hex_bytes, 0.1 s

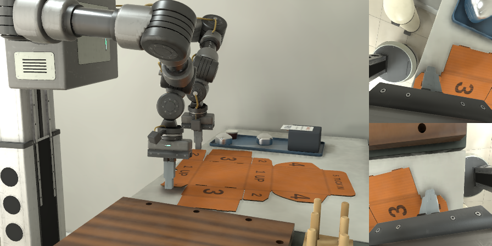R -41 380 1042, -3 99 -12, -97 0 23, 0. L 50 380 1434, 2 99 12, 97 1 -23, 0. Base. Camera 410, 0 20 98, 100 0 0

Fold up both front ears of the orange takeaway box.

7E98017957FC7B4804FFF7D97FE79F7FE7B2801FFA800800800
